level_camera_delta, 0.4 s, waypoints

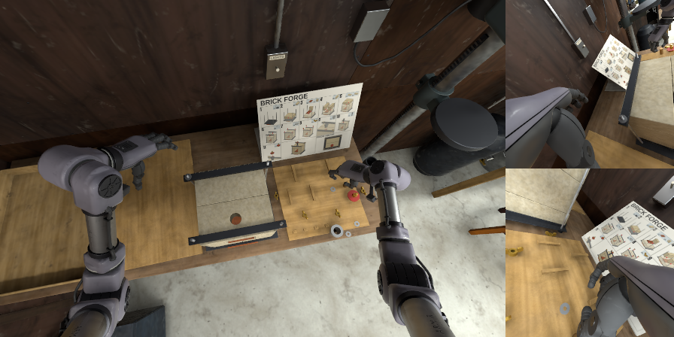R 354 851 282, 0 100 0, -78 0 63, 18, tips 16 23 108, 23 69 109, 5 44 74, -11 40 66, -27 37 60. L -271 573 234, 0 100 0, -50 0 -87, 96, tips 15 25 117, 27 -118 116, 5 -119 117, -17 -119 114, -42 -113 95. Base. Head 0 68. Camera 934, 0 93 37, 100 0 0

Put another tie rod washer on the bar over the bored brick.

R501542495500501499501t500500500i500500500m500500500r500500500l500500500 L500500500t500500500i500499499m500499501r500500500l500498499 B500500500
